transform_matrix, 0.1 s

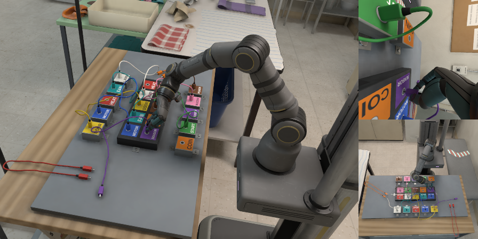R 510 -6 81, 60 33 -73, -38 92 10, 2, tips 12 28 104, 14 47 105, 6 38 53. Base. Camera 348 775 780, 6 -77 -63, -99 -15 9
matrix: -0.706 -0.378 0.599 0.510 -0.215 0.920 0.327 -0.006 -0.675 0.102 -0.731 0.081; gripper: 0.002; thumb: 0.012 0.028 0.104; index: 0.014 0.047 0.105; middle: 0.006 0.038 0.053
base: 0.000 0.000 0.000

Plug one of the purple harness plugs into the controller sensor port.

matrix: -0.707 -0.377 0.598 0.510 -0.215 0.921 0.326 -0.007 -0.674 0.102 -0.732 0.080; gripper: 0.000; thumb: 0.016 0.052 0.093; index: 0.019 0.023 0.092; middle: 0.006 0.038 0.052
